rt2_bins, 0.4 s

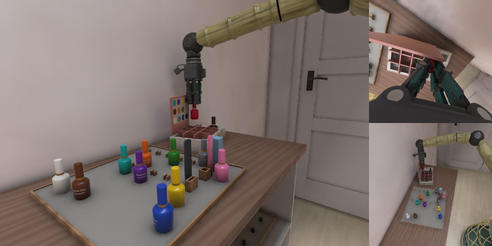R 782 -682 171, 0 1 -100, 0 -100 -1, 12. Camera 433 110 256, 44 -87 -21, -90 -44 -3

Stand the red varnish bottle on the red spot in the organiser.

0 128 126 115 128 128 128 255
